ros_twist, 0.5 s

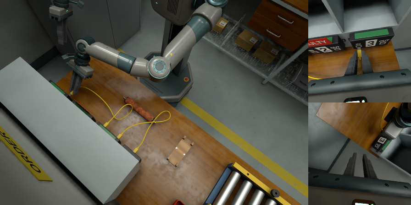R 656 -249 185, 48 14 -87, 75 46 49, 22. L 790 -66 71, 61 1 -79, 2 -100 0, 14. Base. Camera 907 500 965, -34 -22 -91, -64 77 6

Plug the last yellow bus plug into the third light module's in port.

right_twist: {linear: {x: -0.001, y: 0.000, z: 0.000}, angular: {x: 0.00, y: 0.00, z: 0.00}}
right_gripper: {position: 0.022}
left_twist: {linear: {x: 0.039, y: 0.000, z: 0.001}, angular: {x: 0.00, y: 0.00, z: 0.00}}
left_gripper: {position: 0.001}
cmd_vel: {linear: {x: 0.000, y: 0.000}, angular: {z: 0.000}}
